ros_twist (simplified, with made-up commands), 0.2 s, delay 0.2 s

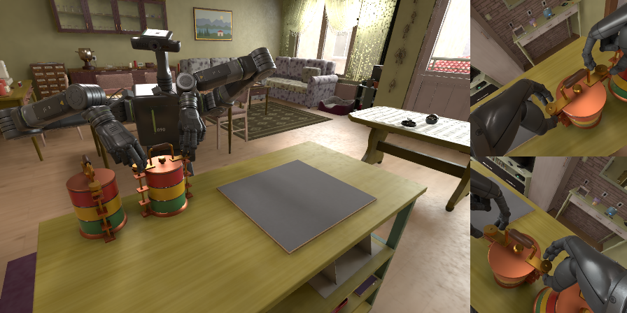R 509 -133 183, -10 19 -98, 88 47 0, 30, tips 7 25 123, 25 67 125, 8 72 126, -10 41 59, -21 40 53. L 450 15 182, 3 -21 -98, -98 -17 0, 31, tips 15 -24 123, 24 -71 125, 6 -70 124, -10 -41 58, -22 -41 53. Base. Camera 1186 -70 508, -85 30 -43, 33 94 1

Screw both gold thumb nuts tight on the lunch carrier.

right_twist: {linear: {x: 0.001, y: -0.007, z: -0.003}, angular: {x: 0.01, y: 0.00, z: 0.96}}
right_gripper: {position: 0.034}
right_thumb: {thumb_x: 0.007, thumb_y: -0.003, thumb_z: 0.004}
right_index: {index_x: 0.004, index_y: -0.002, index_z: 0.006}
right_middle: {middle_x: 0.000, middle_y: 0.000, middle_z: 0.000}
right_ring: {ring_x: 0.000, ring_y: 0.000, ring_z: 0.006}
right_little: {little_x: -0.001, little_y: 0.000, little_z: 0.005}
left_twist: {linear: {x: 0.003, y: -0.004, z: -0.002}, angular: {x: 0.00, y: 0.00, z: 0.00}}
left_gripper: {position: 0.034}
left_thumb: {thumb_x: 0.000, thumb_y: 0.000, thumb_z: 0.000}
left_index: {index_x: 0.000, index_y: 0.000, index_z: 0.000}
left_middle: {middle_x: 0.000, middle_y: 0.000, middle_z: 0.000}
left_ring: {ring_x: 0.000, ring_y: 0.002, ring_z: 0.005}
left_little: {little_x: 0.000, little_y: 0.000, little_z: 0.000}
cmd_vel: {linear: {x: 0.000, y: 0.000}, angular: {z: 0.00}}
